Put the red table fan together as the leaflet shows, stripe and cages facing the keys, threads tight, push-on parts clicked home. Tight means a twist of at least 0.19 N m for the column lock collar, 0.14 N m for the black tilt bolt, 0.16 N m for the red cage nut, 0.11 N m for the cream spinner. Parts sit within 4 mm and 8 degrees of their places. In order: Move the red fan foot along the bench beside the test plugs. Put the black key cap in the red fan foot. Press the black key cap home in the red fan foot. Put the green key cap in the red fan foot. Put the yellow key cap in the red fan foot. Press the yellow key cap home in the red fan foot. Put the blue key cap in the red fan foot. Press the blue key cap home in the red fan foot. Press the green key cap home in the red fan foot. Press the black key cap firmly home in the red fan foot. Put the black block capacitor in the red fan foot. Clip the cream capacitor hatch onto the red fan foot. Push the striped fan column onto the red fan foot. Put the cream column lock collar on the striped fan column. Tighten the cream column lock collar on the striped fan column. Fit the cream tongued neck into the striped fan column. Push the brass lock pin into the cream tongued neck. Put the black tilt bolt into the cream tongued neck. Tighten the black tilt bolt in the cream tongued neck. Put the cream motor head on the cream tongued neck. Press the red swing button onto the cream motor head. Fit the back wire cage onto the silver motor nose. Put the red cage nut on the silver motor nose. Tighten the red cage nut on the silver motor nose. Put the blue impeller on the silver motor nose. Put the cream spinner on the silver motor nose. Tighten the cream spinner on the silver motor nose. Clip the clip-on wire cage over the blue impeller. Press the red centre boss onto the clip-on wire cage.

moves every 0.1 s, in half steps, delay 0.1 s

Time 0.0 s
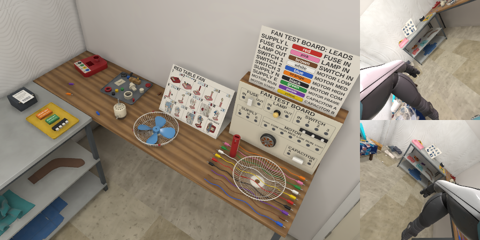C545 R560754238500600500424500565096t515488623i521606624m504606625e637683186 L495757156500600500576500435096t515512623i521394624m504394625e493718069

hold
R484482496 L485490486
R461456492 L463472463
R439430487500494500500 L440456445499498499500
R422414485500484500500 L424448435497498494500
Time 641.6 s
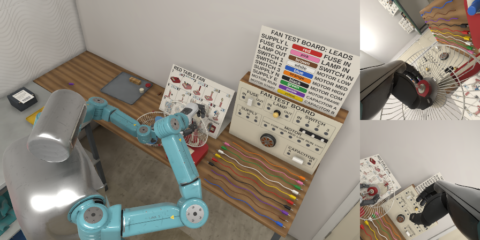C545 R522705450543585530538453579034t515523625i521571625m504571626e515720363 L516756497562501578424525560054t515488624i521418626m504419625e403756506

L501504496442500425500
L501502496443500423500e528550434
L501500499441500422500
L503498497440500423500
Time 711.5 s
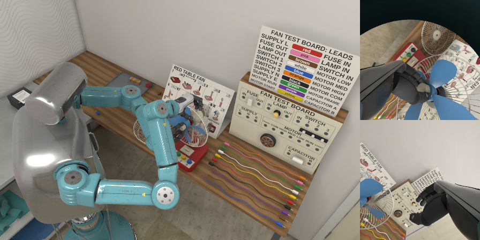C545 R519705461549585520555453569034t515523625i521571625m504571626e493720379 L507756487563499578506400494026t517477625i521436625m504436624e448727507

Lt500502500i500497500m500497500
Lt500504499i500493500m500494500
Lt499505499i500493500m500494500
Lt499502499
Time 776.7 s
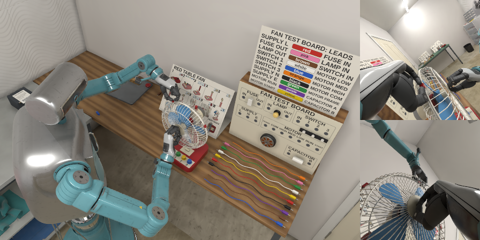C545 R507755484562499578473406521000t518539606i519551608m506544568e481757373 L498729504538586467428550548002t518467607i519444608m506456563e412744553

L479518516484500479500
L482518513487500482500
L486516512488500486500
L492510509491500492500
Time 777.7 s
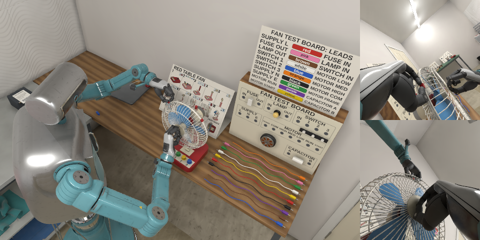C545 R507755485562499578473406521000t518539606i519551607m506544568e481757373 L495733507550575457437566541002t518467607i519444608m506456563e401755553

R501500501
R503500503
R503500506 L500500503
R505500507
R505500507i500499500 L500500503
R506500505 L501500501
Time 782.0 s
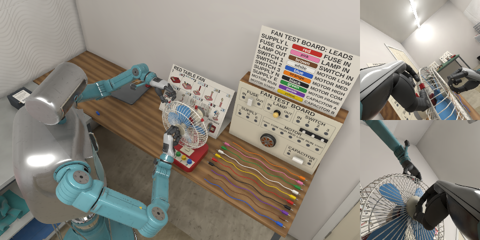C545 R506755484562499578473406521000t517539606i519551607m506544568e480757372 L495733507550575457437566541017t517475606i517431608m506456574e401755553

R475500469t499491502i499512501m500500502 L474464522t500497500i500503500
R467500462t498481502i498519501m500500505 L469464531496494507500t499499500i500502499
R467500459t498479500i497520500m500500505 L472478539491486516500t500496499i501504498m500500498
R467500459t498485499i497516499m500500504 L473500556486474528500t500501500i500501500m500501500
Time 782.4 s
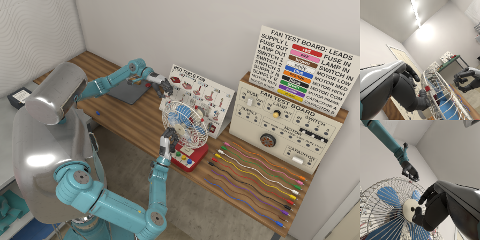C545 R501755477563499578473406521014t516526608i518566608m506544571e478757364 L490727513549576457433564538014t517474606i517433607m506456574e396750557

R467502459t500493499e491494462 L469520572485466537500t500498499i500503499m500500499
R467500459i500504500 L463536585486458542500t500500501i500501501m500500501
R467500459i500501500 L460546594489454544500t500499500i500501500
R467500462 L457554594493452543500t501496499i501504499m500500498
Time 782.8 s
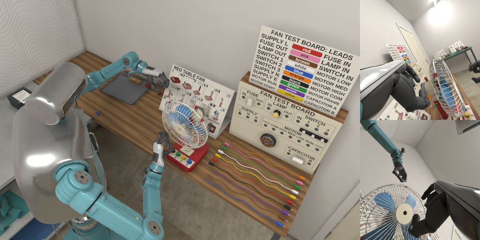C545 R494755468563499578473406521030t515516607i516578608m506544574e476756356 L482732529538583460411545510011t517472606i518435607m506457573e383744563

R472500466 L454556594496450540500t500499500i500500501m500500501
R482500478 L452556591500446538500t500501501i500499501m500500501
L449558591503446538500t500502501
L446558589504444534500
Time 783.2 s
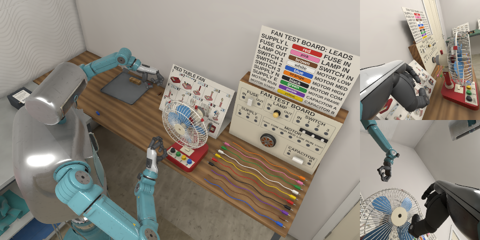C545 R489755462563499578473406521030t516516607i516578608m506544574e474756351 L472744550526592470405518473010t517471606i518435608m506457574e370736566

L444560587507444531500
L441558585510442528500
L440558583508440527500
L438558582508438524500
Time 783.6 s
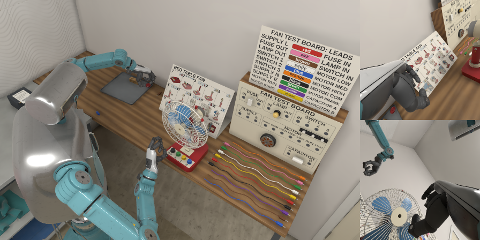C545 R489756462562499578473406521030t516516607i516578608m506544574e474756351 L459758569515597483423500436011t518472606i518435608m506457574e361729567

L437558583509438522500
L434558581509438519500
L433558579509436517500
L430558579508436512500
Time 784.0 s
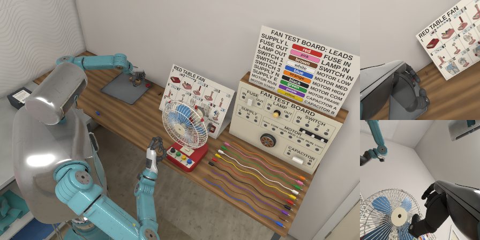C545 R489756462562499578473406521030t516516607i516578608m506544574e474756351 L445770587505600493461496408011t518472606i518435608m506457574e359727567

L430560579507436510500
L427560580506436508500
L428560578503438506500
L432558576503442503500
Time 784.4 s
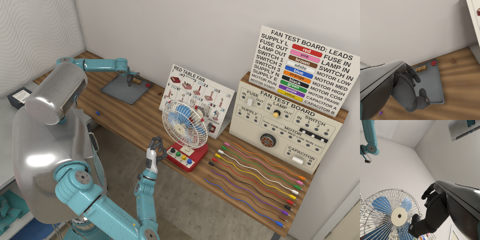C545 R489756462562499578473406521030t516516607i516578608m506544574e474756351 L429782605500600499508499400011t518472606i518435608m506457574e359730566

L438556573501448501500
L450548560501458501500
L465536547500472500500
L483520525500486500500
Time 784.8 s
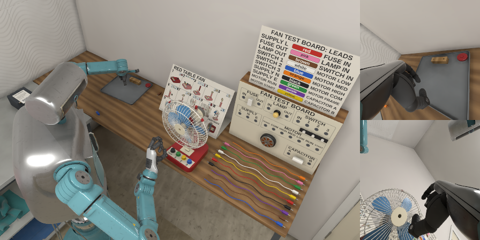C545 R489756463562499578473406521030t516516607i516578608m506544574e474756351 L417793619500600500542500409011t518472606i518435608m506457574e362737565

hold
L500502500
hold
B501501499
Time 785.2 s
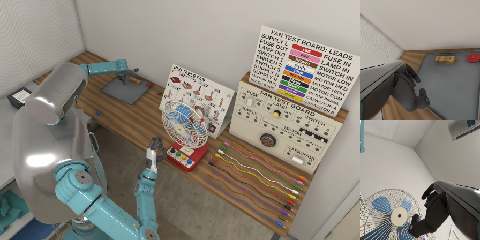C545 R489756462562499578473406521030t516516607i516578608m506544574e474756351 L415795622500600500546500411011t518472606i518435608m506457574e362738565

B506507492
B516518479
B525529468
B530534462
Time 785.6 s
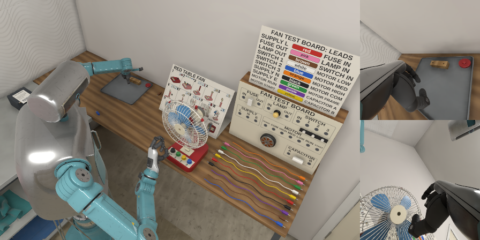C545 R493756465567499574474406522030t516516607i516578608m506544574e473756355 L429794628500600500540500408011t518472606i518435608m506457574e373738575

B528533464
B520524473
L498496496 B509511487
hold
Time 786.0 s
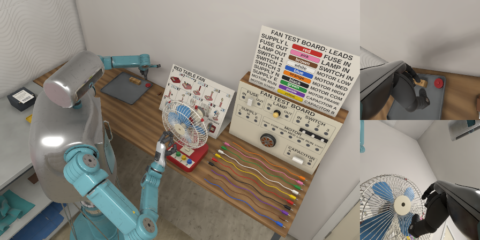C545 R501756470573499569476406525030t516516607i516578608m506544574e471756361 L451795638499600499532500405011t518472606i518435608m506457574e390738589

hold
hold
hold
hold
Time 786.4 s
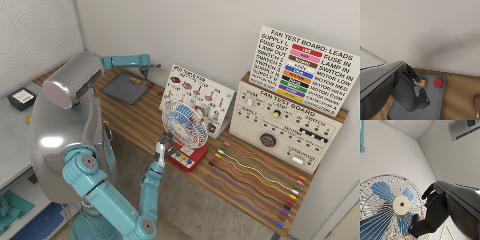C545 R501756469573499569476406525030t516516607i516578608m506544574e471756361 L450795637500600500533500405011t518472606i518435608m506457574e389738588

hold
L503524514
L508552529500498500500
L510566536
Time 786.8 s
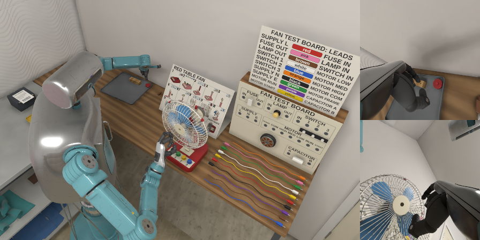C545 R501756469573499569476406524030t516516607i516578608m506544574e471756361 L451800640500600499533500406011t518472606i518435608m506457574e392742587

L510564536501498499500
L510560531
L508556524
L505550515
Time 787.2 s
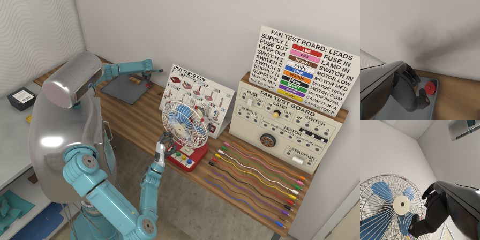C545 R501756469573499569476406525030t516516607i516578608m506544574e471756361 L452813646500600499534499406011t518472606i518435608m506457574e401749583

L502540507503498500500
L500528503
L500518500
L500508500
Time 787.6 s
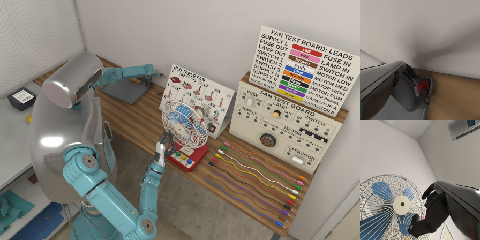C545 R501756469573499569476406524030t516516607i516578608m506544574e471756361 L453820647500600500535500406011t518472606i518435608m506457574e405752581

L500504500
hold
hold
Li499499500
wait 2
Lt500499500
L499500499t500497500i500502501
Lt500495500i500504501
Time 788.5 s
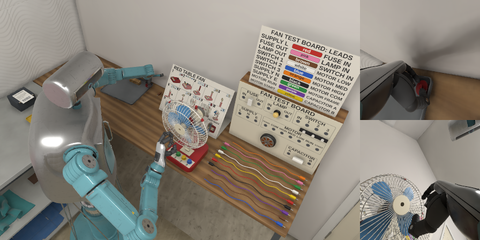C545 R501756469573499569476406524030t516516607i516578608m506544574e471756361 L453820647500600500535500406011t517471606i517435607m506457574e405752581

Li500505500
Li501505500
Lt500501500i501505500
Lt500504500i501505500
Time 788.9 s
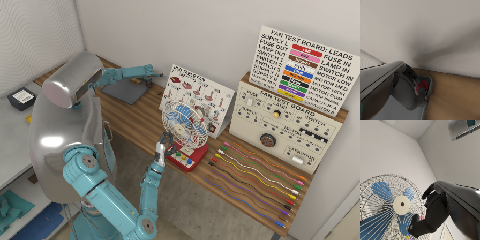C545 R501756469573499569476406524030t516516607i516578608m506544574e471756361 L453820647500600500535500406004t517467606i518440608m506457574e404752581

Li500505500
Li500505500
Li500505500
Lt500498499i500501499
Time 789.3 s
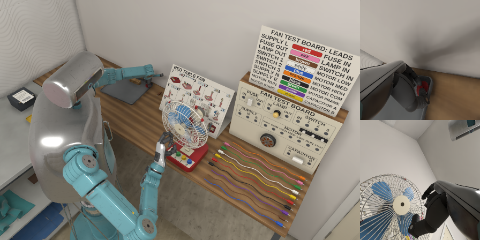C545 R501756469573499569476406524030t516516607i516578608m506544574e471756361 L453820647500600501535501406004t517471606i519446608m506457574e404752581

Lt500495498i500502498m500500498
Lm500500497
Lm500500497
Lt500497499i501505498m500500497
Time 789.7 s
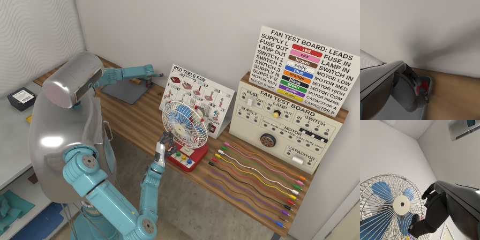C545 R501756469573499569476406524030t516516607i516578608m506544574e471756361 L453820647500600500535500406002t517468606i519445608m507456572e404752581

Li501506497m500500497
Lt500496498m500500497
Li501507496m500500497
L499500501
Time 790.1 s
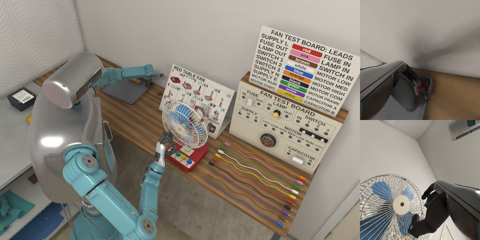C545 R501756469573499569476406524030t516516607i516578608m506544574e471756361 L453820647500600500535500406001t518467607i519445608m507456568e404752581

L499490501t501495497i502508495m500500497
L499474499
L494456492
L489446485497502500500t500496497m500499498
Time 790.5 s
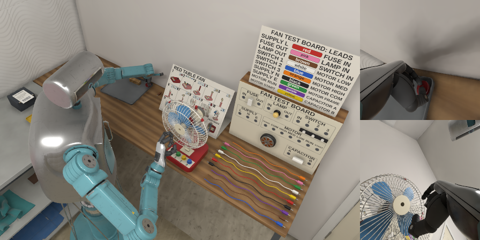C545 R501756469573499569476406524030t516516607i516578608m506544574e471756361 L452816647500600501535501406001t518467607i520445608m507456565e401750583

L493444478490510499500
R497502503500498500500 L497446470483518498500
R482506519501488501500 L505450459472526496500e463452520
R465510535500476503500 L515454446461534492500
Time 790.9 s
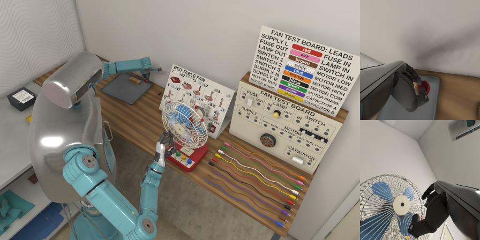C545 R500756470572499570475406524030t516516607i516578608m506544574e471756362 L451804641501600492526492404001t518467607i520445609m507455563e392742587

R457512547502466504500 L520456434453540486500
R455512551502460504500 L522458423448542482500
R457512553502462504500 L523460415445540480500
R457514553502464504500 L522462411444536475500
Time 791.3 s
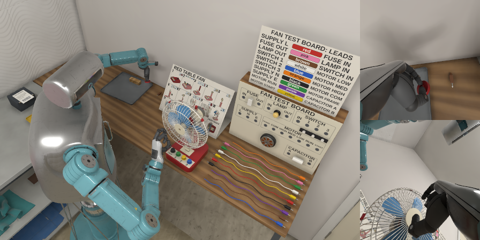C545 R490758481552500586473405516030t516516607i516578608m506544574e475757369 L456795625503591459496459409001t518467607i520445609m507455563e387734589

R454514553500468503500 L519466409444534470500
R453512552500472503500 L516468406445532466500
R450512552499476504500 L514470402447528463500
R450510552499482504500 L511472399449526458500
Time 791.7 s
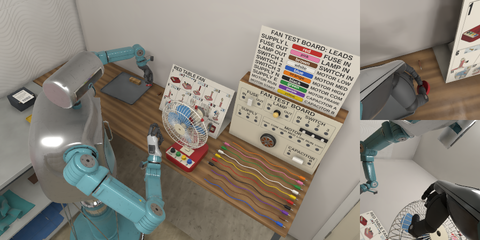C545 R479761492531500595473404509030t516516607i516578608m506544574e479758380 L460787603506567426464432436001t518467607i520445609m507455563e382735588

R450510552500486503500 L504474398450524454500
R447510552500488503500 L501474398453522451500
R447508552499492501500 L500474397455522448500
R450508554499496501500 L496476395458522445500
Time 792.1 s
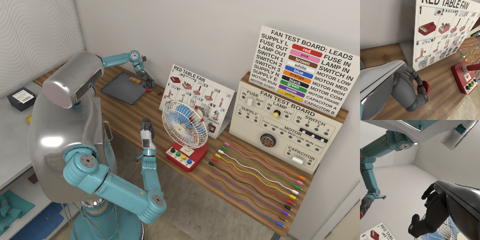C545 R467764504521501598474404506030t516516607i516578608m506544574e478763391 L461780580508535407432434469001t518467607i520445609m507455563e375749581

R453506557499498501500 L494476394462522444500
R457506558497498503500 L494476394466522442500
R470504554 L494476391472524442500
R484504547 L492476390475524442500
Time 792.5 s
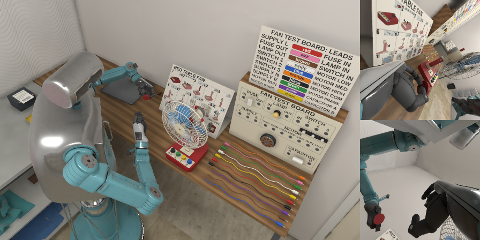C545 R458765516519502598475403507030t516516607i516578608m506544574e474768403 L459773557500508400407464497001t518467607i520445609m507455563e373767568

R493502531 L494474394479522446500
R495502517 L497476405487518452500
R497500506 L500480426491514465500
R500500503 L502486448495510476500
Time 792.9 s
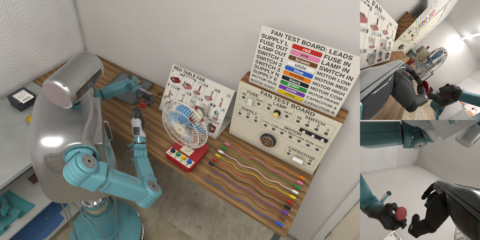C545 R456765522519502598475403507030t516516607i516578608m506544574e473768407 L457768535486498401401502514001t518467607i520445609m507455563e377778555

L502492469497506486500
L501496484498502493500
L501500493
hold
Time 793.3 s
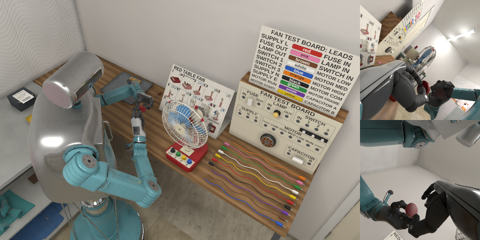C545 R456765523519502598475403507030t516516607i516578608m506544574e473768407 L458766529482497402402512518001t518467607i520445609m507455563e378780552

L500500500
hold
hold
L500500500500502500500
hold
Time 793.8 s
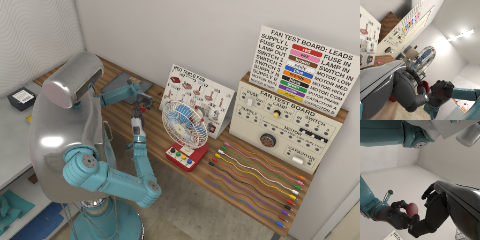C545 R456765523519502598475403507030t516516607i516578608m506544574e473768407 L457766529481497402402512518001t518467607i520445609m507455563e378780552

hold
R502500515
R504500528
R504500531
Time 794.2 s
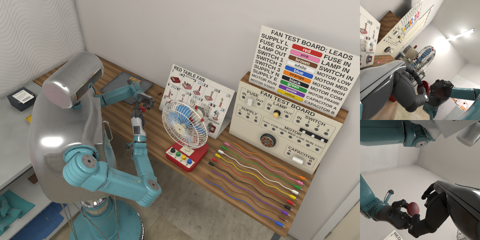C545 R456765526519502598475403507030t516516607i516578608m506544574e472768410 L458766529481497402402512519001t518467607i520445609m507455563e378780553

R504500525
R504500520
R503500514
R502500507
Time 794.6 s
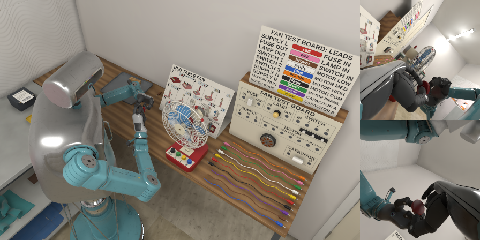C545 R457765530519502598475403507030t516516607i516578608m506544574e472768414 L458766529481497402402512519001t518467607i520445609m507455563e378780553

R502502504
hold
hold
hold
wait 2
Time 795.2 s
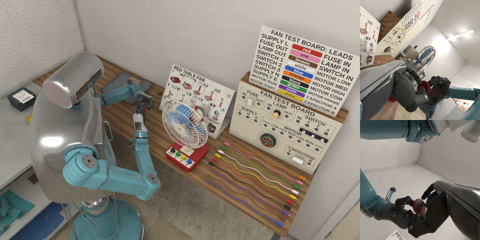C545 R457766531519503598475403507030t516516607i516578608m506544574e471768415 L458766529481497402402512519001t518467607i520445609m507455563e378780553

Rt501505499i501495500
hold
Ri501495500
Rt500503500i500495500
Ri500495500
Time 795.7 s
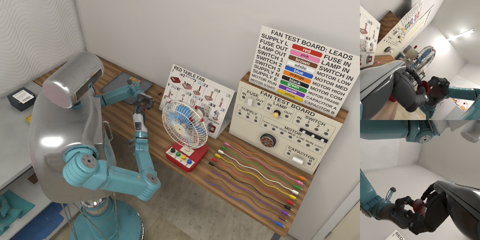C545 R457766531519503598475403507022t516521606i517572608m506544574e471768415 L458766529481497402402512519001t518467607i520445609m507455563e378780553

Ri499500500
Ri500497498m500500499
Rt500505499i501493497m500500497
Rt501509498i502489496
